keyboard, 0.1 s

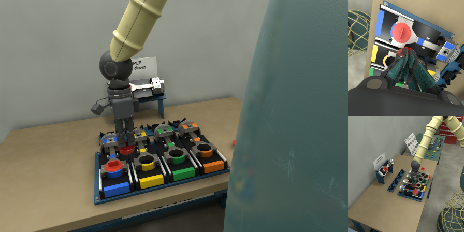R -161 350 603, -1 100 1, -37 -1 93, 4. Base. Camera 473, -1 41 91, 100 4 0

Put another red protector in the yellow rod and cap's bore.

> d19 f3 s5 e2 x4
